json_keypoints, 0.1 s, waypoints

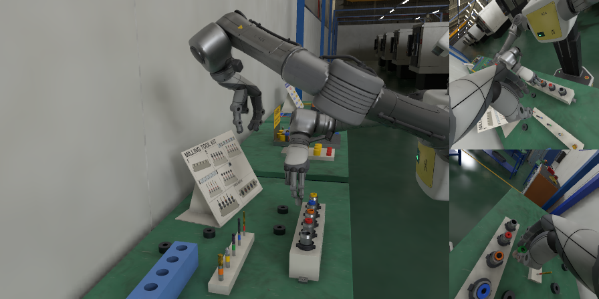R 485 85 186, 0 -1 -100, 12 99 -1, 12, tips 16 35 133, 26 63 135, 7 64 135, -12 47 60. L 609 262 425, 0 0 -100, 51 86 0, 32, tips 15 -27 134, 26 -75 136, 7 -75 135, -11 -43 71. Base. Camera 398 1244 627, 26 -93 -25, -97 -26 -2
{"right": {"points": [485.0, 86.1, 305.7, 483.0, 69.1, 185.9, 487.0, 101.2, 185.6], "thumb": [16.1, 35.4, 133.4], "index": [26.0, 63.4, 135.2], "middle": [6.8, 64.4, 134.6], "ring": [-11.5, 46.8, 60.3]}, "left": {"points": [609.4, 261.8, 545.3, 622.7, 283.9, 425.3, 596.3, 239.4, 425.3], "thumb": [14.7, -26.8, 134.2], "index": [26.0, -74.9, 135.8], "middle": [6.6, -74.6, 135.1], "ring": [-10.7, -43.3, 71.1]}, "base": [0.0, 0.0, 0.000]}

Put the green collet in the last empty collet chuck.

{"right": {"points": [459.6, 183.4, 308.9, 458.3, 173.1, 188.9, 460.0, 193.5, 188.9], "thumb": [16.1, 50.3, 128.5], "index": [24.5, 54.9, 132.5], "middle": [6.5, 57.8, 131.9], "ring": [-11.5, 46.9, 60.3]}, "left": {"points": [609.7, 262.7, 545.2, 622.7, 284.3, 425.0, 596.3, 239.8, 425.3], "thumb": [14.2, -27.0, 134.2], "index": [25.5, -75.6, 135.8], "middle": [6.6, -74.4, 135.1], "ring": [-10.7, -43.3, 70.3]}, "base": [0.2, 0.9, -0.001]}
